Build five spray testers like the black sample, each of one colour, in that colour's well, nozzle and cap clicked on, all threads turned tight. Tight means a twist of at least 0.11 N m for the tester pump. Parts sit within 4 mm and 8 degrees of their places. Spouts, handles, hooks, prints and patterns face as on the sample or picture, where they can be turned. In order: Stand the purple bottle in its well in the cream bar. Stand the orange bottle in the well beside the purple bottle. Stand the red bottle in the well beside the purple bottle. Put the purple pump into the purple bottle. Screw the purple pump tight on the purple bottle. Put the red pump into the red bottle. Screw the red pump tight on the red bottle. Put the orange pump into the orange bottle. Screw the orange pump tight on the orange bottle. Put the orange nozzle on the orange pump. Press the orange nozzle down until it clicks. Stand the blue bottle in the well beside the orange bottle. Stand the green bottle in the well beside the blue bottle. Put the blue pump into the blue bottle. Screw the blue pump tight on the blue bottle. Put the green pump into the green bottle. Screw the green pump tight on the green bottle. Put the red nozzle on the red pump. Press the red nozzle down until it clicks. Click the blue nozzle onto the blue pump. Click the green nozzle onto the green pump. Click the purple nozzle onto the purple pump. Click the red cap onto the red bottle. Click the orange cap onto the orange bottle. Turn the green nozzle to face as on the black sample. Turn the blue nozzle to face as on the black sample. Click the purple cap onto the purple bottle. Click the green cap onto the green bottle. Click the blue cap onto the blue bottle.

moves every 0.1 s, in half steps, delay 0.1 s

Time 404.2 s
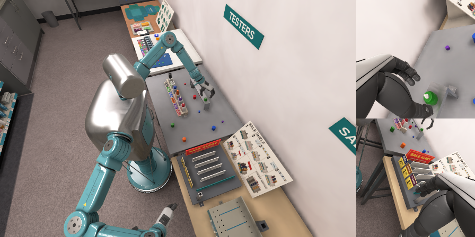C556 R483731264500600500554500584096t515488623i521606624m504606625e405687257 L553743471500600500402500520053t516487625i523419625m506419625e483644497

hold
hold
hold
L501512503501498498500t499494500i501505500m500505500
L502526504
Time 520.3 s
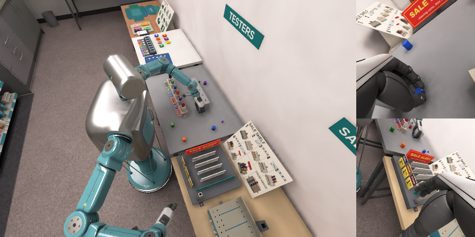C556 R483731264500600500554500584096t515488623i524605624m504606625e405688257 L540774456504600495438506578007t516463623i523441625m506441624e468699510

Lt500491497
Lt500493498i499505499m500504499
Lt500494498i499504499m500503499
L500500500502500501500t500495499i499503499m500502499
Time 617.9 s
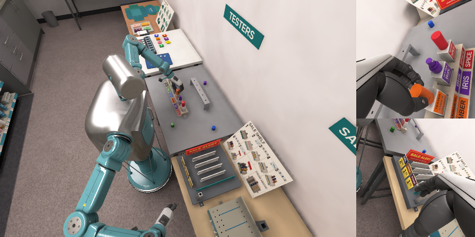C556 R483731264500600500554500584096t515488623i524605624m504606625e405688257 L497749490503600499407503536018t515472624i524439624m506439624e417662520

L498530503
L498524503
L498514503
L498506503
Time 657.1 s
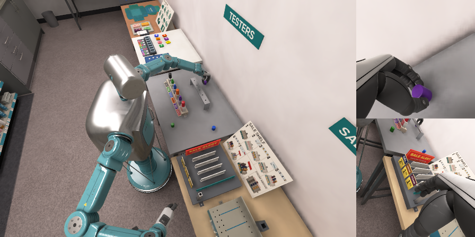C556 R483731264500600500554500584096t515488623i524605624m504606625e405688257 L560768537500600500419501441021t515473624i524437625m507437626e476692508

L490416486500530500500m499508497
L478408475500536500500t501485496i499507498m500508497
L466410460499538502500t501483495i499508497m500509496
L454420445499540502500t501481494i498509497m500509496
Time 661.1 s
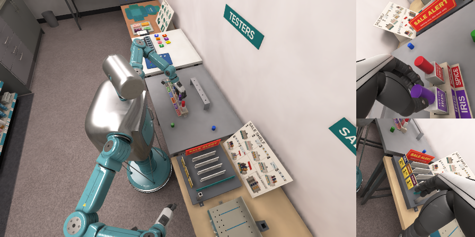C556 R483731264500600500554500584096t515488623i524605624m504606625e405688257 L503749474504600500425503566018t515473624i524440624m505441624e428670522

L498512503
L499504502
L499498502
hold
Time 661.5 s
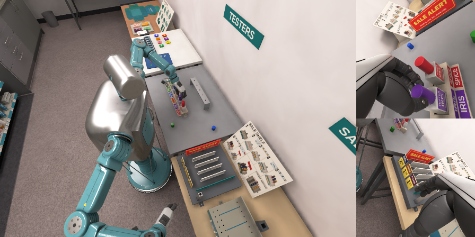C556 R483731264500600500554500584096t515488623i524605624m504606625e405688257 L502748474503600501425502566018t515472624i524439625m505440625e428670522

hold
L500500500t503476492i498511496m500511495
L502498501t501492498i499504499m500504498e494504501
L502496501t500501500i500499500m500499500e496506500
L502492501t500501500i500499500m500499500
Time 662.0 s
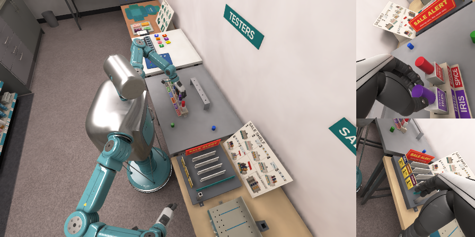C556 R483731264500600500554500584096t515488623i524605624m504606625e405688257 L502748474502600500425502566019t515473624i524438625m505439625e427671522

L500480500500506500500t500501500i500498500m500498500
L504466498500512500500t500501500i500498500m500498500
L523456493500516500500t500505500i500494500m500493500
L549452486500520500500t500510500i500489500m500486500
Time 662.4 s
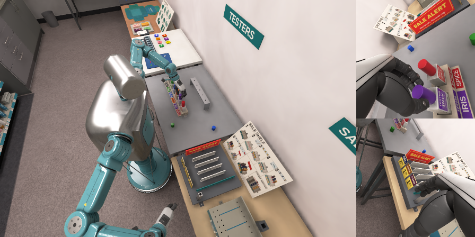C556 R483731264500600500554500584096t515488623i524605624m504606625e405688257 L503745474502600500427501568024t515475624i524436625m505437625e426671522

L576464477500524500500t500513500i500485500m501483500
L592478470501526503500t500509500i500488500
L598490465501528503500
L596496456500528500500
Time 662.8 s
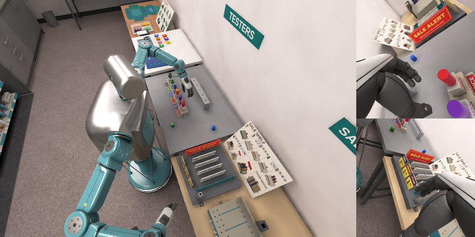C556 R483731264500600500554500584096t515488623i524605624m504606625e405688257 L517736470502600500440501580051t515486624i524421625m506420625e442674522

L578502440500526500500e607518468
L552506424500526500500e590512466
L504510418501526498500e559510473
L460516421501526498500e524506489
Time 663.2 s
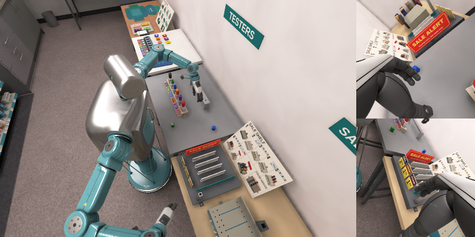C556 R483731264500600500554500584096t515488623i524605624m504606625e405688257 L534736457501600500458501591054t515488624i524419625m506418625e465678516

L430518428500526500500
L417518436500528500500
L413520443499528502500
L413524447499526502500
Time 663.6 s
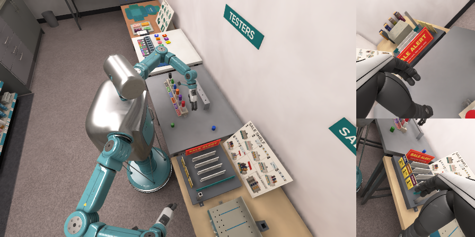C556 R483731264500600500554500584096t515488623i524605624m504606625e405688257 L521740441501600500477500597055t515488624i524419625m506418625e468680515

L410528451499526502500
L411530454499528502500
L413538455499528502500
L418546458500526500500e517520487
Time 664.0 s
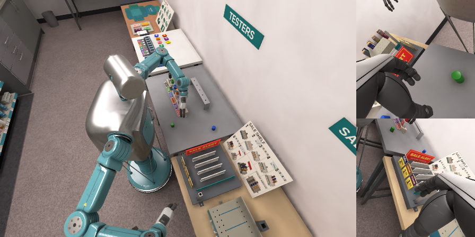C556 R483731264500600500554500584096t515488623i524605624m504606625e405688257 L503745431500600500497500600055t515488624i524419625m506418625e468683514

L432552465500524500500
L450554474500522500500
L471550486501516503500
L487538494501510503500
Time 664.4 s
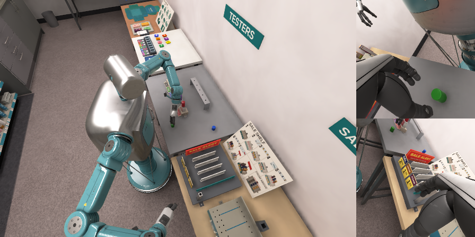C556 R483731264500600500554500584096t515488623i524605624m504606625e405688257 L488756423500600500515500599055t515488624i524419625m506418625e472688511

L497522498500506500500
L500508500
hold
hold
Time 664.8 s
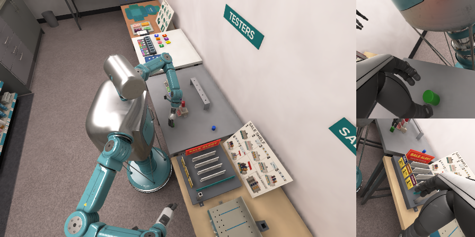C556 R483731264500600500554500584096t515488623i524605624m504606625e405688257 L486761422500600500520500598055t515488624i524419625m506418625e473691510

hold
hold
L500498500
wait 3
L500512500t500494500i500505500m500505500
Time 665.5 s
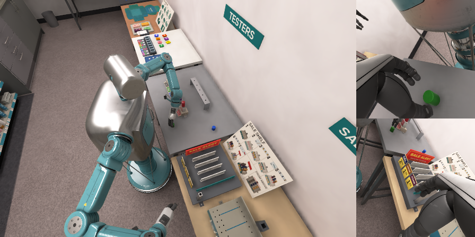C556 R483731264500600500554500584096t515488623i524605624m504606625e405688257 L486761422500600500520500598055t515488624i524419625m506418625e473691510

L500524500
L500532500i500505500m500505500
L500534500t500496500i500505500m500505500
L500530500t500496500i500505500m500505500
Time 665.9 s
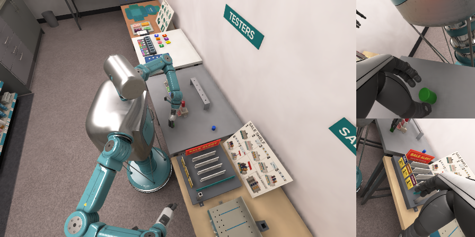C556 R483731264500600500554500584096t515488623i524605624m504606625e405688257 L486766422500600500520500598044t515483624i524424625m506424625e473693509

L500524500i500505500m500505500
L500516500t500496500i500505500m500505500
L500510500t500496500i500505500m500505500
Lt500496500i500505500m500505500
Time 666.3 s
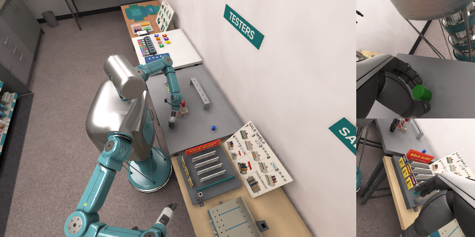C556 R483731264500600500554500584096t515488623i524605624m504606625e405688257 L486771422500600500520500598034t515479624i524430625m506430625e474695508

Lt500496500i500505500m500505500
Lt500496500i500505500m500505500
L500500500t500496500i500505500m500505500
Lt500495500i500505500m500505500
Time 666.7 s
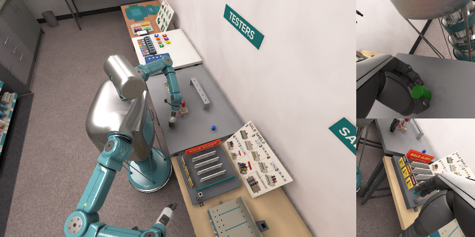C556 R483731264500600500554500584096t515488623i524605624m504606625e405688257 L486771422500600500520500598024t515474624i524436626m506436626e474695508

Lt500497499i499502499m500502499
Lt501488497i499505498m500504497
Lt501480494i498508497m500508496
L500498500t502478493i499509497m500509496
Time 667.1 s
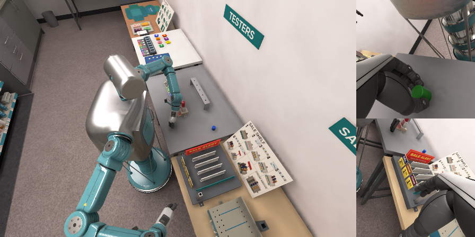C556 R483731264500600500554500584096t515488623i524605624m504606625e405688257 L486771422500600500520500598021t516473624i524438625m506437625e474695508

L500480500i498510497m499510497
L502458504m499510496
L509434513i498511497
L516420524
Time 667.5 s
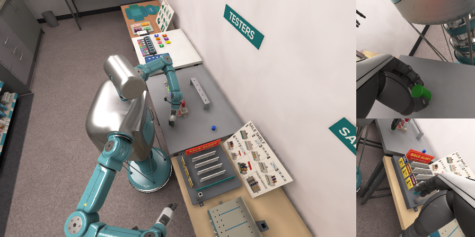C556 R483731264500600500554500584096t515488623i524605624m504606625e405688257 L486765423500600500520500598019t516472624i524437625m506437625e473693509

L526416542
L534422559
L541432570
L544442580
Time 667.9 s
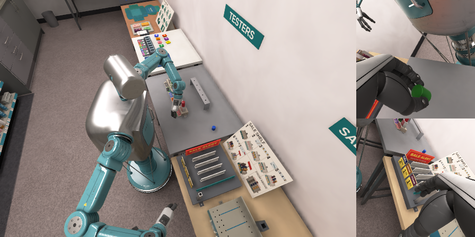C556 R483731264500600500554500584096t515488623i524605624m504606625e405688257 L492748433500600500520500598019t516472624i524438626m506438625e466684515

L547452586
L546462593500498500500
L543468598
L537472599500500500500
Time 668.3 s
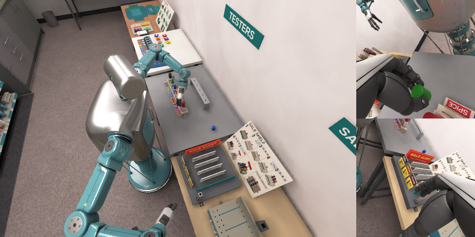C556 R483731264500600500554500584096t515488623i524605624m504606625e405688257 L502738452500600500519500598019t516472624i524438626m506438625e457679519

L531478602
L521484605
L507488609
L496490608
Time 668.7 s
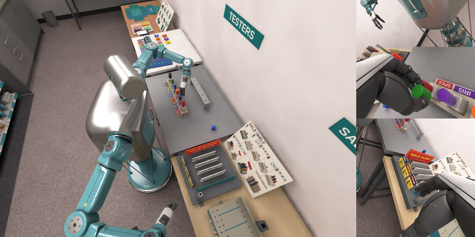C556 R483731264500600500554500584096t515488623i524605624m504606625e405688257 L508733474500600499519501598019t516472624i524438626m506438625e451676521

L482492607
L470496604t501480494i498511496
L458498601
L448502597
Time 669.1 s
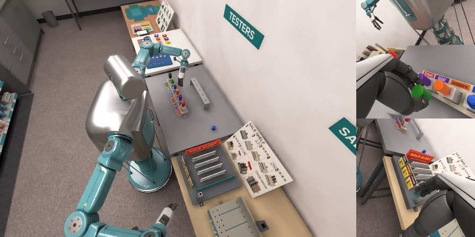C556 R483731264500600500554500584096t515488623i524605624m504606625e405688257 L504732494500600499519501598019t516472624i524438626m506438625e443674522

Re502500501 L442506593e456496503
L439512587
L443518575500500500500
L452528562
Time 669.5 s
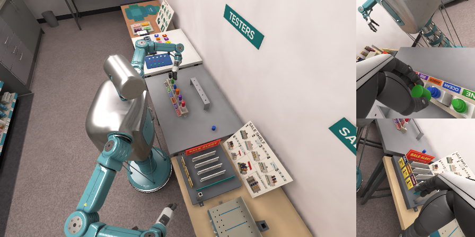C556 R483731264500600500554500584096t515488623i524605624m504606625e405688257 L491734516501600499519501598019t515472624i524438625m506438625e434673523

L469534537
L487532518
L497520505
L500508500
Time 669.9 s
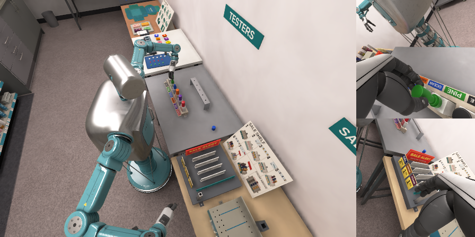C556 R483731264500600500554500584096t515488623i524605624m504606625e405688257 L485740523500600499519501598019t515472624i524438625m506438625e431672523

hold
hold
L503500499501500503500t502476492i498512496m500511496
L503502499t502470488i498515494m500514494
L501510498t503469488i498516494
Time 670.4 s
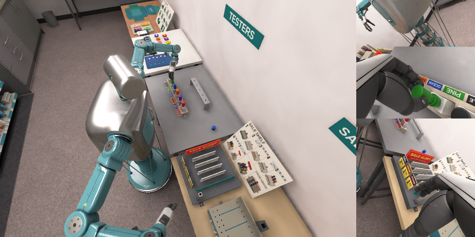C556 R483731264500600500554500584096t515488623i524605624m504606625e405688257 L485741523500600499519501598019t515472624i524438625m506438625e432672523

L500520500t503468488i497517494m499516494
L500524500m498516493
L500522500
L500518500
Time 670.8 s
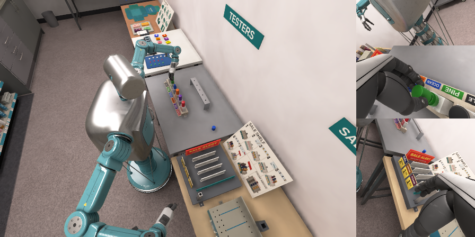C556 R483731264500600500554500584096t515488623i524605624m504606625e405688257 L485744523499600499519501598018t514472624i524439625m506438626e433673523

L500516500
L500516500
L500518500
L500520500
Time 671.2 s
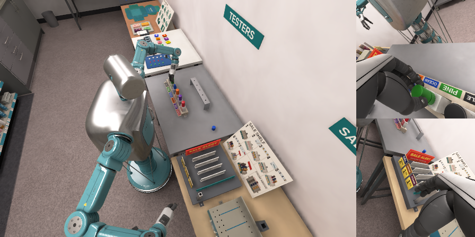C556 R483731264500600500554500584096t515488623i524605624m504606625e405688257 L485748523499600499519501598018t514471624i524439626m505438625e435673523

L500526500
L500532500
L500534500501502503500
L502532501
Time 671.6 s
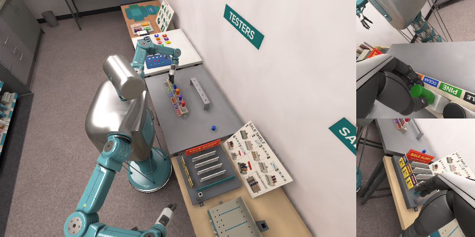C556 R483731263500600500554500584096t515488623i524605624m504606625e405688257 L485749523500600499519501598018t514472624i524439625m505439624e435674523

hold
L501522503
L501512503
L502506501
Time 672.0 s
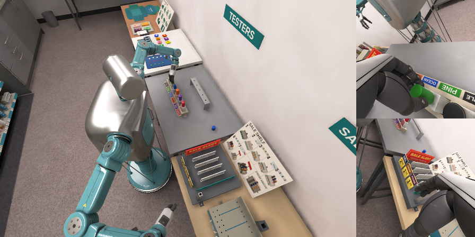C556 R483731263500600500554500584096t515488623i524605624m504606625e405688257 L485749523499600500520500598018t514472624i524440625m505440624e436674523

L500500500
L500500500
hold
hold
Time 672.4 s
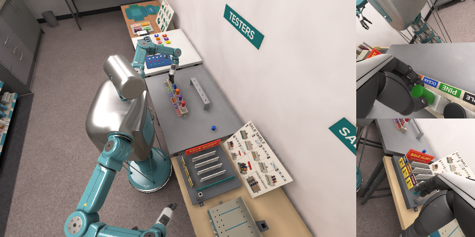C556 R483731264500600500554500584096t515488623i524605624m504606625e405688257 L485748523498600500520501598018t514472624i524439625m505439625e435674523

Lt502483495i498508497m501508497
L500500500t500499500i500501500m500501500
L500498500t500501500i500499500m500499500
L502494501t500501500i500498500m499499500
L502480501500496500500t500501500i500498500m500498500
L502466497500492500500t500502500i500497500m500498500
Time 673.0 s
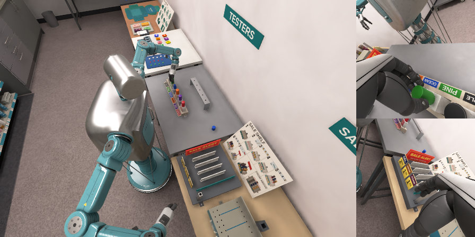C556 R483731264500600500554500584096t515488623i524605624m504606625e405688257 L485747523498600500520501598023t514475625i524437626m504437626e435673523

L514454478500490500500t501507499i500491499m501491499
L531450458500486500500t501511500i500486500m501486500
L548462435500484500500t501512500i500485500m501485500
L559478421498482499500t500508500m501490500
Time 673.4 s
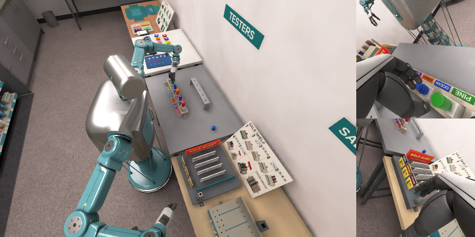C556 R483731264500600500554500584096t515488623i524605624m504606625e405688257 L490738517498600500511500599042t515482624i524426625m505426625e432672523

L563492414498482499500
L564496413500482500500t500501500
L562500412500484500500
L561500413498484499500
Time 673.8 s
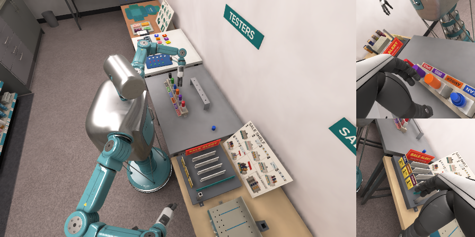C556 R483731264500600500554500584096t515488623i524605624m504606625e405688257 L503735499498600500498500600054t515488624i524419625m506419625e437673523

L563502414499482497500
L563500414499482497500
L564500413500482500500
L563502414500482500500
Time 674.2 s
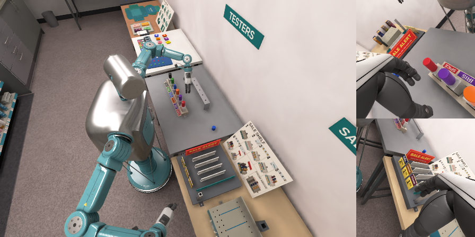C556 R483731264500600500554500584096t515488623i524605624m504606625e405688257 L516736480499600500485500599054t515488624i524419625m506419625e448675521

L563502414498482499500e563504483
L563504414499482497500
L563504414501482498500
L561508413500482500500
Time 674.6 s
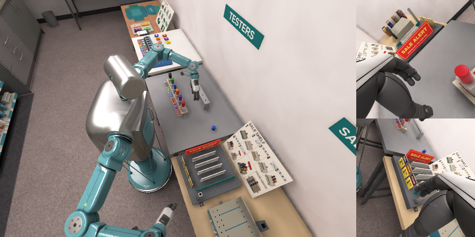C556 R483731264500600500554500584096t515488623i524605624m504606625e405689257 L530736462499600500472500596054t515488624i524419625m506419625e462677517

L563512414498482499500
L561514413499482497500
L560518415501482498500
L562520416500482500500
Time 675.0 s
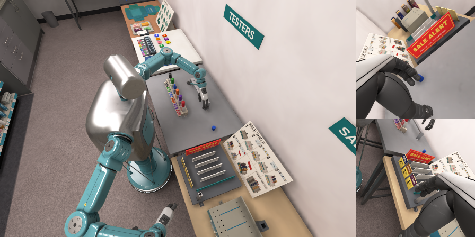C556 R483731264500600500554500584096t515488623i524605624m504606625e405688257 L544739443500600500460500592054t515488624i524419625m506419625e478679509

L561526418500484500500e565508437
L560534420501484498500e562508431
L558544423501482498500e557514427
L552554429501482498500
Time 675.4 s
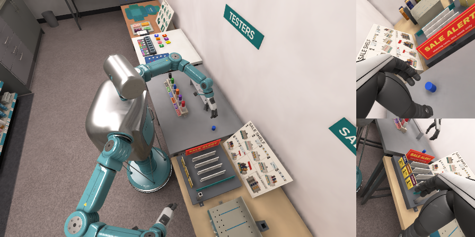C556 R483731264500600500554500584096t515488623i524605624m504606625e405688257 L557745426499600500449500586054t515488624i524419625m506419625e492681495

L542562444501484498500
L529564461499486497500
L514558481498488499500
L507544493500492500500
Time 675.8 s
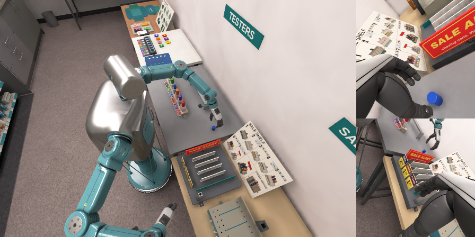C556 R483731264500600500554500584096t515488623i524605624m504606625e405688257 L564757414500600500440500580054t515488624i524419625m506419625e500687481

L503524499
hold
hold
hold
L500512500t500497500i500503500m500502500
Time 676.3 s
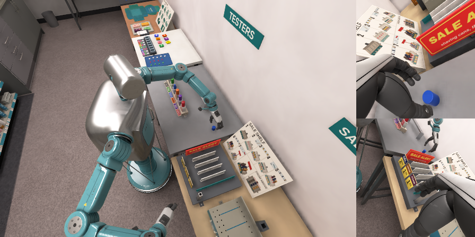C556 R483731264500600500554500584096t515488623i524605624m504606625e405688257 L565762414500600500438500578054t515488624i524419625m506419625e501690479

L500524500501500498500t500494500i500505500m500505500
L500532500
L500532500t500495500i500505500m500505500
L500530500t500496500i500505500m500505500
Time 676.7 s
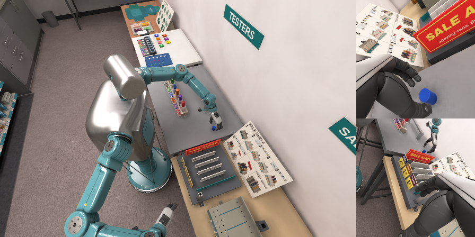C556 R483731264500600500554500584096t515488623i524605624m504606625e405688257 L565766414500600501438500578046t515484625i524423625m506423625e501693478

L500524500t500496500i500505500m500505500
L500516500t500496500i500505500m500505500
L500510500t500496500i500505500m500505500
Lt500496500i500505500m500504500
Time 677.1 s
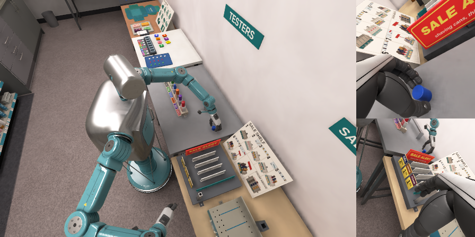C556 R483731264500600500554500584096t515488623i524605624m504606625e405688257 L565771414500600501438500578036t515479625i524429625m506429625e501696476

Lt500495500i500505500m500505500
Lt500495500i500506500m500504500
Lt500495500i500506500m500504500
Lt500495500i500506500m500505500
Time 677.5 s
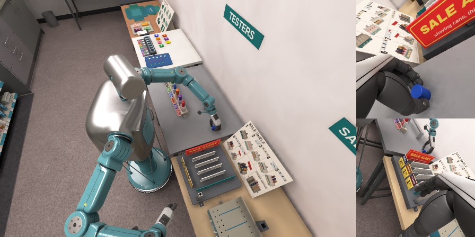C556 R483731264500600500554500584096t515488623i524605624m504606625e405688257 L565772414500600501438500578025t515474625i524435626m506434625e500696476

Lt500500499i499501500
Lt500494498i499503499m500501499
Lt501485496i498506498m500504498
Lt502478494i498510497m500507497
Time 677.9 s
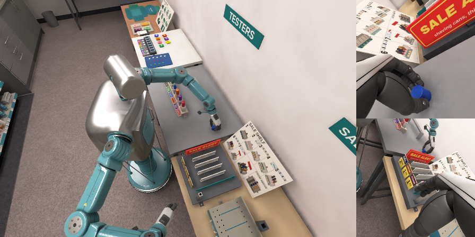C556 R483731264500600500554500584096t515488623i524605624m504606625e405688257 L565771414500600501438500578022t515474624i524438626m506437626e500696476

Lt502478493i498511496m500509496
L500498500i498512496
L499480502m500510496e502482508
L498458503498498499500e500470519
